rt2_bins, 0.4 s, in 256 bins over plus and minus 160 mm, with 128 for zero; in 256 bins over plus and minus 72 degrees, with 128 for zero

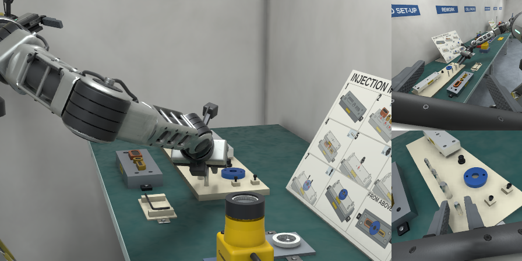R 450 -244 58, 52 63 -57, 77 -63 0, 27. L 253 288 318, 34 -94 -7, -89 -29 -35, 110. Base. Camera -229 -1406 471, 48 85 -24, 87 -49 0

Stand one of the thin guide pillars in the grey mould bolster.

0 128 128 127 128 128 128 254 128 128 128 128 128 128 0 128 128 128
